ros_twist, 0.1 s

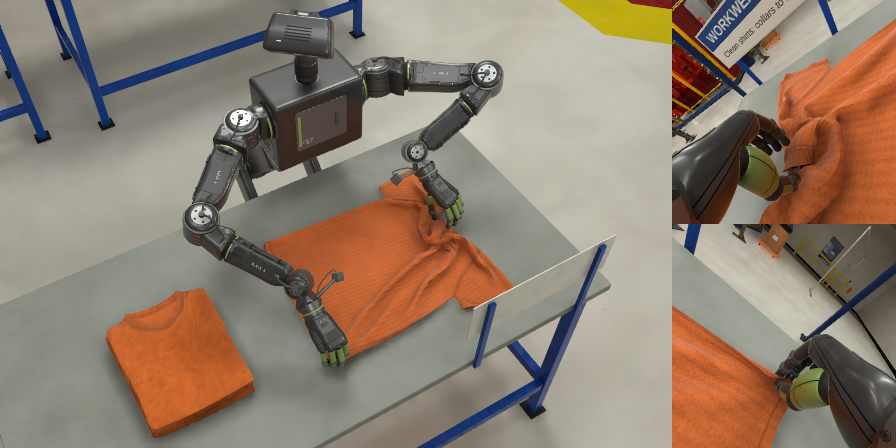R 651 -269 33, 21 2 -98, 97 9 21, 0, tips 16 44 122, 20 57 126, 4 56 125, -12 51 122, -28 53 109. L 419 217 45, 18 3 -98, -95 -25 -18, 40, tips 15 -20 124, 21 -74 125, 4 -74 125, -13 -75 122, -28 -77 109. Base. Camera 1496 -744 1721, -56 31 -77, 50 86 -1

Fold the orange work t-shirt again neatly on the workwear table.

right_twist: {linear: {x: 0.000, y: 0.000, z: 0.000}, angular: {x: 0.00, y: 0.00, z: 0.00}}
right_gripper: {position: 0.000}
right_thumb: {thumb_x: 0.000, thumb_y: 0.000, thumb_z: 0.000}
right_index: {index_x: 0.000, index_y: 0.000, index_z: 0.000}
right_middle: {middle_x: 0.000, middle_y: 0.000, middle_z: 0.000}
right_ring: {ring_x: 0.000, ring_y: 0.000, ring_z: 0.000}
right_little: {little_x: 0.000, little_y: 0.000, little_z: 0.000}
left_twist: {linear: {x: 0.000, y: -0.038, z: -0.057}, angular: {x: 0.04, y: -0.15, z: -0.32}}
left_gripper: {position: 0.040}
left_thumb: {thumb_x: 0.000, thumb_y: 0.000, thumb_z: 0.000}
left_index: {index_x: 0.000, index_y: 0.000, index_z: 0.000}
left_middle: {middle_x: 0.000, middle_y: 0.000, middle_z: 0.000}
left_ring: {ring_x: 0.000, ring_y: 0.000, ring_z: 0.000}
left_little: {little_x: 0.000, little_y: 0.000, little_z: 0.000}
cmd_vel: {linear: {x: 0.000, y: 0.000}, angular: {z: 0.00}}
